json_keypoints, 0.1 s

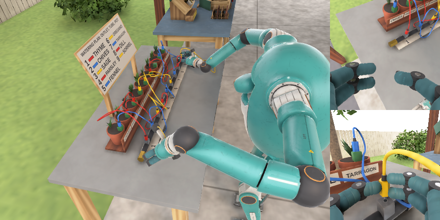R 569 -567 80, 81 -59 0, -59 -81 1, 7, tips 0 -13 129, 12 11 132, -12 11 131. L 430 421 252, 54 -37 -76, -57 -82 0, 26, tips 0 22 130, 12 -21 131, -12 -21 131. Base. Camera 198 961 933, 25 -72 -65, -96 -26 -8
{"right": {"points": [471.4, -496.6, 80.3, 576.6, -555.8, 79.8, 560.8, -577.8, 80.0], "thumb": [0.0, -13.3, 129.1], "index": [11.5, 10.7, 131.6], "middle": [-11.5, 11.0, 131.0]}, "left": {"points": [365.7, 465.2, 343.4, 417.0, 402.4, 252.0, 443.1, 440.2, 252.2], "thumb": [0.0, 22.0, 129.6], "index": [11.5, -20.6, 130.6], "middle": [-11.5, -21.4, 130.6]}, "base": [0.0, 0.0, 0.000]}

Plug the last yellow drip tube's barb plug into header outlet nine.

{"right": {"points": [471.4, -496.6, 72.2, 574.6, -558.7, 71.7, 562.9, -574.9, 71.8], "thumb": [0.0, 3.9, 117.2], "index": [11.5, -5.8, 120.8], "middle": [-11.5, -4.5, 121.3]}, "left": {"points": [365.7, 465.3, 343.1, 417.0, 402.5, 251.7, 443.1, 440.3, 251.9], "thumb": [0.0, 22.7, 129.2], "index": [11.5, -21.1, 130.7], "middle": [-11.5, -21.3, 130.7]}, "base": [0.0, 0.1, 0.000]}
